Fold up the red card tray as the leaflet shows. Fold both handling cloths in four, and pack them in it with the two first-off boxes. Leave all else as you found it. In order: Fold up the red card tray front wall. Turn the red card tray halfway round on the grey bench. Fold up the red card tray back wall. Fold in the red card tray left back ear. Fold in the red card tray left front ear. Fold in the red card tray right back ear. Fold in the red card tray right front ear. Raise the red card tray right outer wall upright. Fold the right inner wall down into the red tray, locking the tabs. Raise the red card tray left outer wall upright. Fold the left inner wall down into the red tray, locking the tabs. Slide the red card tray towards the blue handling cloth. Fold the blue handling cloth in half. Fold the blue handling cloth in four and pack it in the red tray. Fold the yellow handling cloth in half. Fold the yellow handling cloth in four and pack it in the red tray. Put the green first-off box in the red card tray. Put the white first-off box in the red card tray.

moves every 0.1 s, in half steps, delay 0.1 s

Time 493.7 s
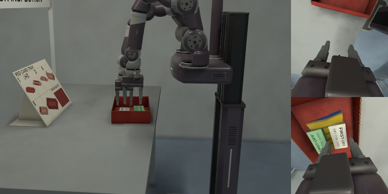C515 R471629693500600500400500498061e498509702 L485613637500600500600500502061e504488635

R503466499
hold
hold
hold
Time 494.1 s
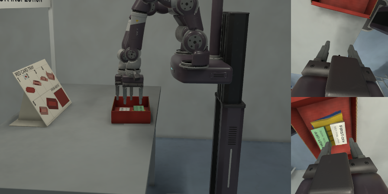C515 R471623692500600500400500498061e501503703 L485613637500600500600500502061e504488635

R506482507500500500533 L497488492500500500533
R510462516 L493476481
R515450520 L491468476
R517444521 L488464473
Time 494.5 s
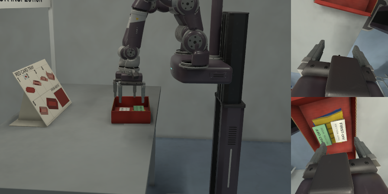C515 R472618695500600500400500498094e503500704 L483610635500600500600500502094e505487633

R516440523 L485460471
R515438525 L485460469
R515438525 L485462469
R516442523 L488464473
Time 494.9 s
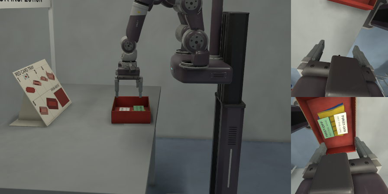C515 R476606699500600499400499498094e510490709 L480602628500600500600500502094e509481629

R515448520 L489466475
R512456517 L489472480
R508474510 L494484489
hold
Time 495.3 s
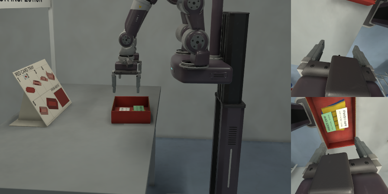C515 R478596703499600499400499498094e517482713 L478596624500600500600500502094e512478625

hold
hold
hold
R502498501
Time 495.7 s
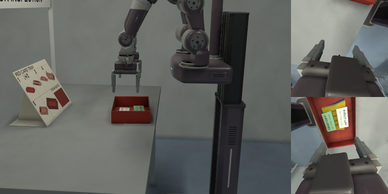C515 R478596703500600500400500498094e518481713 L477595623500600500600500502094e512478625

hold
hold
hold
hold
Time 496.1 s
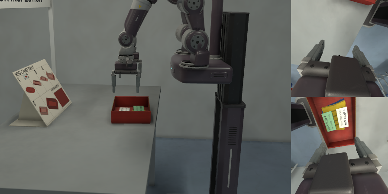C515 R478595703500600500400500498094e518482713 L477595623500600500600500502094e512478625

hold
hold
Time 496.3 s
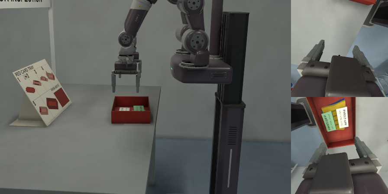C515 R478596703500600500400500498094e518482713 L477595624500600500600500502094e512478625

hold
hold
hold
hold
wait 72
done
